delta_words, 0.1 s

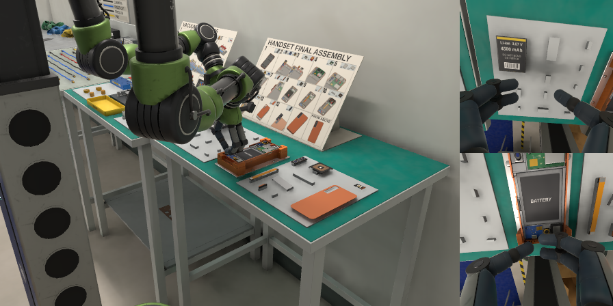R -11 480 1024, 0 100 0, 60 0 -80, 7, tips 0 -12 130, 12 12 131, -12 12 131. L -47 448 1249, 0 100 0, 60 0 -80, 51, tips 0 35 132, 12 -34 133, -12 -34 133. Base. Camera 527, -1 43 90, 100 2 0

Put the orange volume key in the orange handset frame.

R left 2 near 3 tipaway 0 open 1t500500500i500501500m500501500 L right 1 away 1t500500499i500500500m500500500 B500500500
